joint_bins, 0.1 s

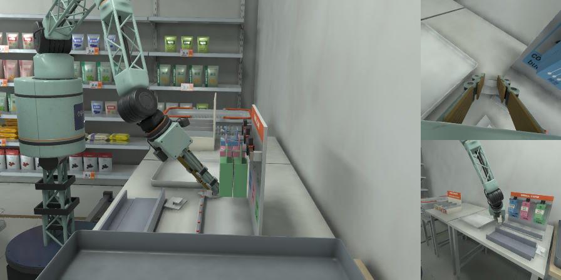R joints 53 68 85 76 40 30, 761 -628 41, 63 21 -75, 46 -88 13, 39. Torso joints 222. Base. Camera 780 -1811 458, -2 97 -22, 100 2 2

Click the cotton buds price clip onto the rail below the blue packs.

127 126 129 127 128 131 50 128 128 128 128
